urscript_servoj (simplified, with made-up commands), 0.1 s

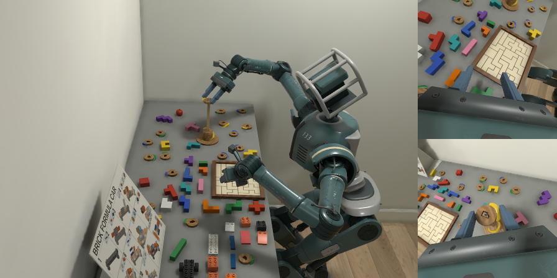R joints 130 67 -102 108 -75 61 10, 507 -246 210, 62 41 -67, 55 -84 0, 53. L joints 83 78 -62 114 -59 71 -32, 418 234 116, 24 -66 -71, -94 -34 0, 62. Torso joints 164. Base. Camera 525 1710 1135, -1 -87 -50, -100 -1 3
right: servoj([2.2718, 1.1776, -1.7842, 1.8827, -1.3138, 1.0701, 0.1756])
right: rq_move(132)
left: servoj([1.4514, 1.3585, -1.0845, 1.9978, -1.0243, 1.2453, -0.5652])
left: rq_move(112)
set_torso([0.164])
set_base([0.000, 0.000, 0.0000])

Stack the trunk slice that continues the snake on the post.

right: servoj([2.2705, 1.2019, -1.8411, 1.9256, -1.3421, 1.0140, 0.1836])
right: rq_move(147)
left: servoj([1.4506, 1.3587, -1.0848, 1.9982, -1.0247, 1.2444, -0.5656])
